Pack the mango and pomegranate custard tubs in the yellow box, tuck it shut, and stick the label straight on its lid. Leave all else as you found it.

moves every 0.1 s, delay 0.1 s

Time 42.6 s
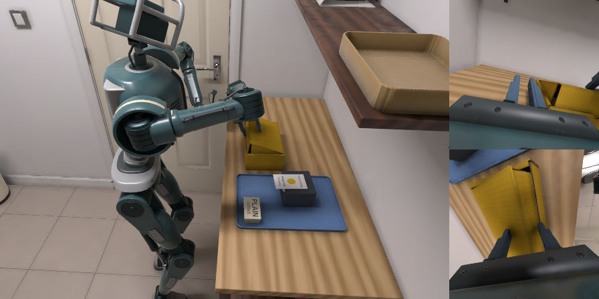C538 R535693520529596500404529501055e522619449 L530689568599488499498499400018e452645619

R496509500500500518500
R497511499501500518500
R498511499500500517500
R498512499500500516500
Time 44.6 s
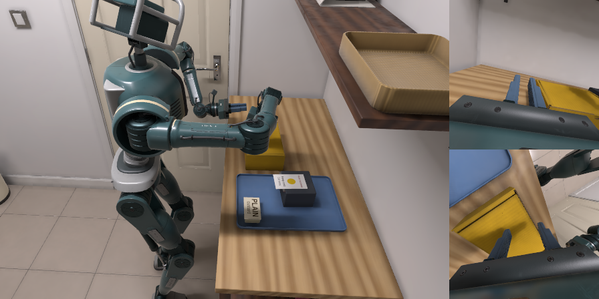C538 R535689508479595522408473529055e524630424 L530689568599488499498499400018e452645619

R504499479509517507500
R505499479509516508500
R505499478509516508500
R505499478509516507500
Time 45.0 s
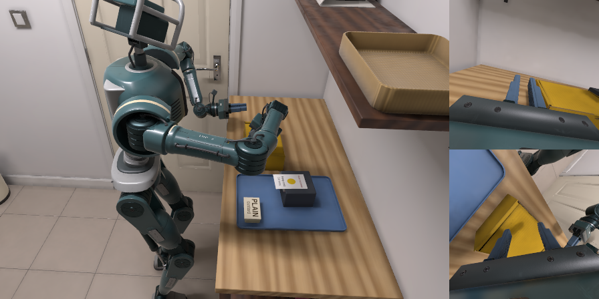C538 R537688498477588542423457547055e520635404 L530689568599488499498499400018e452645619

R505498478509517507500
R505498479508517508500e483505468
R506499479508516507500e482505470
R506499478509516507500e480505470
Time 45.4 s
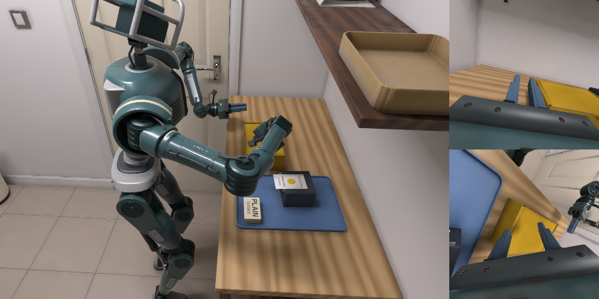C538 R539687489480579558441443557055e513638390 L530689568599488499498499400018e452645619

R507499478509516507500e479508472
R507498478509516507500e478506473
R507498478509517507500
R506498477509517508500
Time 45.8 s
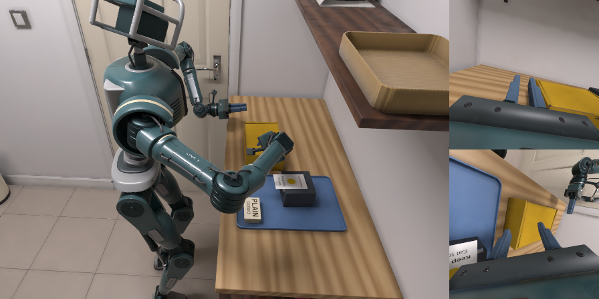C538 R542687481487570570459432560055e506640382 L530690568599488499498499400018e452645619

R506498477509516508500
R507498477509516507500
R508499477509516507500
R507499477509517507500
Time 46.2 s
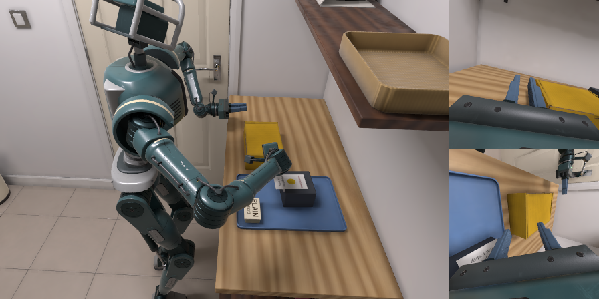C538 R545686471500558582484419557055e494642370 L530689568599488499498499400018e452645619

R507499477509516507500
R507498476509516507500
R508499476509517507500
R508498476509517507500
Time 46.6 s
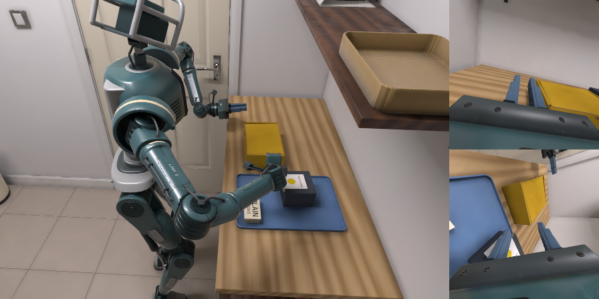C538 R548685462512549587503413549055e486643365 L530689568599488499498499400018e452645619

R507499476509516507500
R507499475509516507500
R507499475509516507500
R508498475509517507500
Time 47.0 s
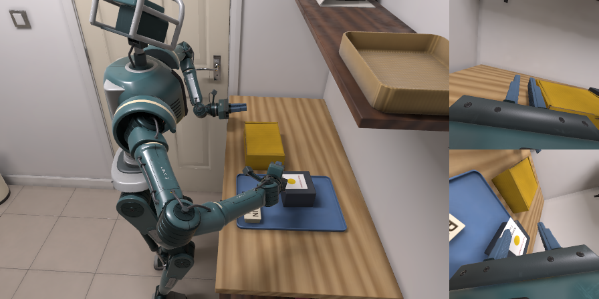C538 R551685452529539587523409534055e477642360 L530689568599488499498499400018e452645619

R508499475508517507500
R508499475508516508500
R507499476509515507500
R506500480507513505500
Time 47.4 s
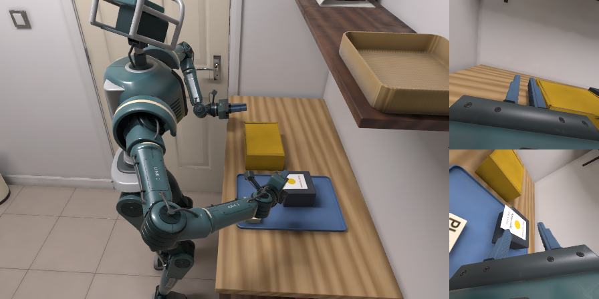C538 R554684441546533583539409515055e470640357 L530689568599488499498499400018e452645619

R504500486505510504500
R503499492
hold
R500500500500500500500
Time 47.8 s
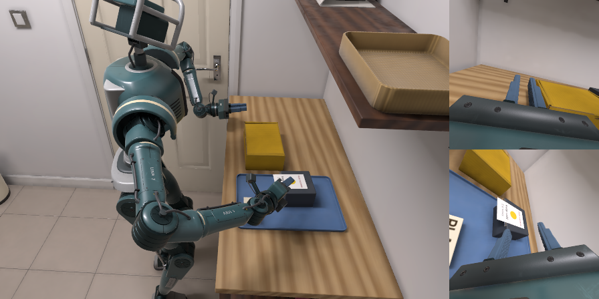C538 R556684435555529578545411501055e466639356 L530689568599488499498499400018e452645619

hold
R499501501500500500491
R497503503
R494507507
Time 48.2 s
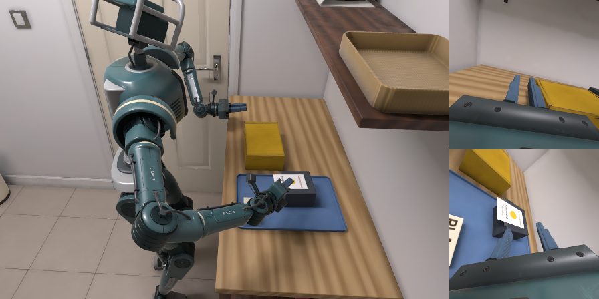C538 R556684435555529578545411501046e466639356 L530689568599488499498499400018e452645619

R489512514500499500500
R485517519500498500500
R485518522500498500500
R487518523500498500500
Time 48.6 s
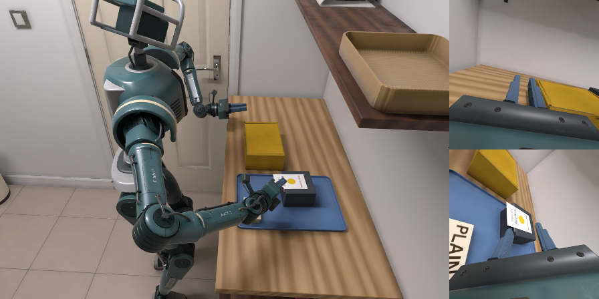C538 R551690441554529579545411502046e466642357 L530690568599488499498499400018e452645619

R494514522
R503510519
R508507517
R510505515
